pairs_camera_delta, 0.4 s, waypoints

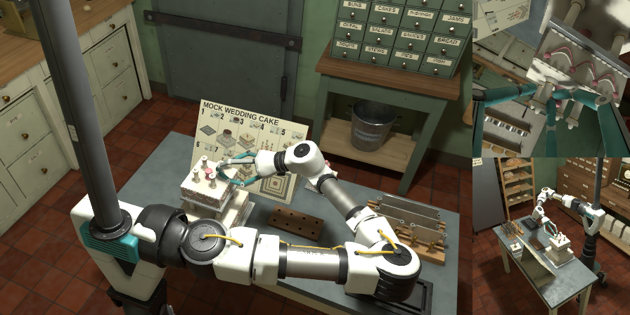R -47 40 1173, -83 13 55, -35 64 -68, 20, tips 0 -31 199, 8 4 200, -7 4 200. Base. Camera 1098, -3 -71 -70

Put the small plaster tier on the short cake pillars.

position x=+29 y=-4 z=-44 rotation rx=-0.4 ry=+0.4 rz=-0.5 grip=+33 thumb thumb_x=+0 thumb_y=-2 thumb_z=+0 index index_x=+21 index_y=+12 index_z=+0 middle middle_x=-21 middle_y=+12 middle_z=+0
